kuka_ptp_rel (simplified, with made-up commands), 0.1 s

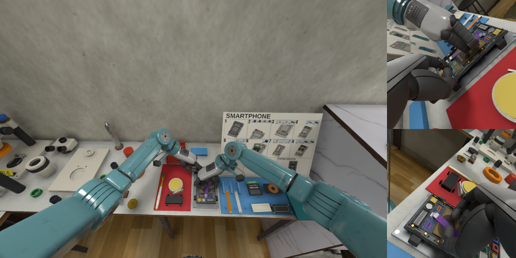R joints 47 20 -64 71 83 -68 -52, 402 -46 26, -24 -3 -97, -1 100 -2, 5, tips 17 32 106, 18 62 108, 7 44 74. L joints 43 4 -33 55 60 -75 -75, 491 34 30, 0 -3 -100, 5 100 -3, 0, tips 33 -78 95, 29 -110 121, 5 -40 64. Torso joints 368. Base. Camera 129 2 645, 72 2 -70, 3 -100 0

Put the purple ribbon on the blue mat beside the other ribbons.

R: PTP_REL {A1 -0.57, A2 1.12, A3 0.07, A4 2.27, A5 -1.09, A6 1.27, A7 0.32}
R: GRIP(5.1)
